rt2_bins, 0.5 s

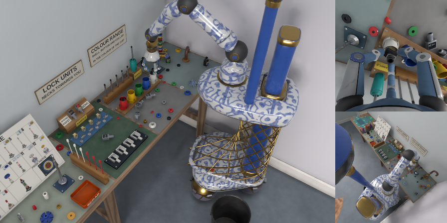R 542 -42 100, 1 0 -100, 31 95 0, 36, tips 0 -26 147, 23 13 147, -22 13 147. Base. Camera -87 1408 1376, 24 -65 -72, -94 -34 0

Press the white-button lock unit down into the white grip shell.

0 128 128 142 128 128 128 190 128 128 128 128 128 128 128 128 128 128 128 128
